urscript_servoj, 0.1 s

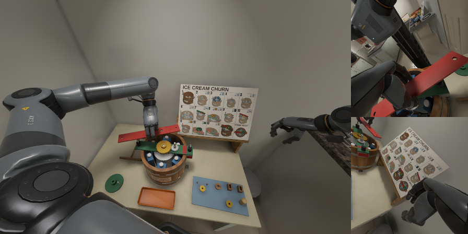R joints 79 84 -83 101 116 -44 -27, 613 -270 323, 1 1 -100, 63 78 1, 30, tips 17 24 124, 26 70 124, 6 70 125, -13 40 67. L joints 56 83 -58 105 127 -97 -106, 436 305 285, -3 1 -100, 79 61 -2, 42, tips 16 -17 123, 26 -75 125, 6 -76 125, -13 -42 56. Torso joints 724. Base. Camera 127 33 745, 68 29 -67, 39 -92 0
servoj([1.3824, 1.4588, -1.4463, 1.7582, 2.0234, -0.7614, -0.4685]) # right
rq_move(176) # right
set_thumb([0.017, 0.024, 0.124]) # right
set_index([0.026, 0.070, 0.124]) # right
set_middle([0.006, 0.070, 0.125]) # right
set_ring([-0.013, 0.040, 0.067]) # right
servoj([0.9842, 1.4455, -1.0171, 1.8357, 2.2252, -1.6893, -1.8582]) # left
rq_move(143) # left
set_thumb([0.016, -0.017, 0.123]) # left
set_index([0.026, -0.075, 0.125]) # left
set_middle([0.006, -0.076, 0.125]) # left
set_ring([-0.013, -0.042, 0.056]) # left
set_torso([0.724])
set_base([0.000, 0.000, 0.0000])

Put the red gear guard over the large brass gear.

servoj([1.3828, 1.4608, -1.4456, 1.7599, 2.0246, -0.7618, -0.4686]) # right
rq_move(175) # right
servoj([1.0287, 1.3257, -1.0239, 1.8831, 2.1819, -1.7517, -1.8625]) # left
rq_move(182) # left
set_thumb([0.018, -0.043, 0.117]) # left
set_index([0.025, -0.062, 0.122]) # left
set_middle([0.006, -0.063, 0.121]) # left
set_base([0.000, 0.000, -0.0002])
